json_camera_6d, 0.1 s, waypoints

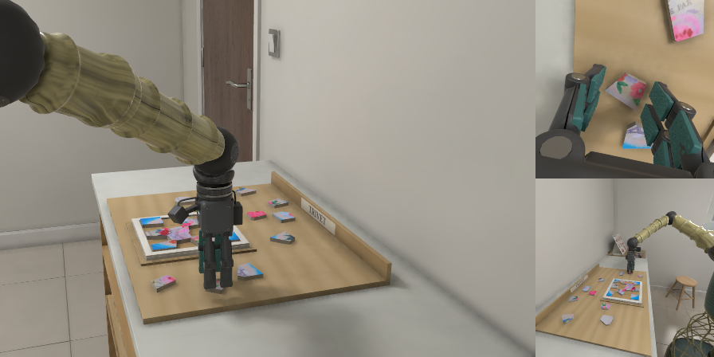R -98 172 1118, -2 96 29, -24 -29 93, 55. Camera 1342, 2 -96 -29
{"arm": {"position": [-0.098, 0.172, 1.118], "rotation": [-0.971, 0.054, -0.231, -0.237, -0.288, 0.928], "gripper": 0.055}}

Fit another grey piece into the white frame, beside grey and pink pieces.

{"arm": {"position": [-0.098, 0.185, 1.122], "rotation": [-0.972, 0.055, -0.230, -0.236, -0.288, 0.928], "gripper": 0.055}}
